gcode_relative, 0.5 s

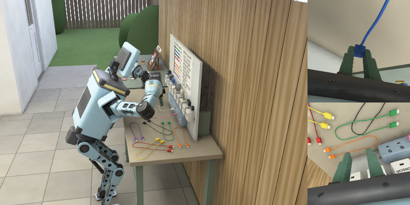R 405 -322 252, 20 -6 -98, 30 95 1, 30. L 541 334 88, 42 26 -87, -50 87 1, 19. Base. Camera -300 -2218 1160, 29 87 -41, 95 -32 0

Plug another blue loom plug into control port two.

T2 G91 G1 X23.9 Y-116.1 Z-0.2 A0.0 B0.3 C-20.4 S0.0
